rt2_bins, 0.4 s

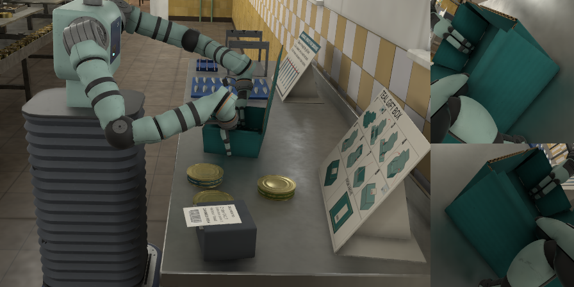R 472 -266 20, 15 -9 -98, 22 97 -5, 35, tips 13 13 104, 17 61 104, 3 61 104. L 527 -14 19, 17 3 -98, 20 98 6, 36, tips 12 -14 105, 18 -63 105, 3 -63 104. Base. Camera 380 -1629 610, 3 92 -39, 100 -2 3

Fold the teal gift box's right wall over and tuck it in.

0 131 135 136 132 128 128 198 128 128 128 128 131 129 128 131 129 127 121 134 127 131 128 194 128 128 128 128 127 128 128 127 129 128 128 128
